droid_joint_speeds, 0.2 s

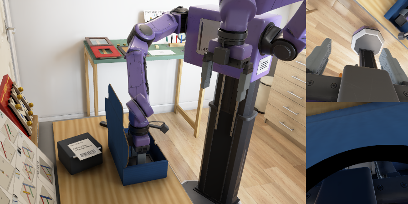R joints 87 -2 55 53 -50 -71 98, 568 1 31, 0 0 -100, -47 -88 0, 58. L joints 152 27 25 90 -9 -91 49, 528 257 382, 0 0 -100, 0 -100 0, 94. Torso joints 832. Camera 1179 592 677, -68 -59 -44, -68 73 5

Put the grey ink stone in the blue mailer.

[-0.02, -0.01, -0.01, -0.03, 0.01, 0.00, -0.01, 0.23, -0.01, 0.00, 0.00, -0.01, 0.00, 0.00, 0.00, 0.00, 0.000]
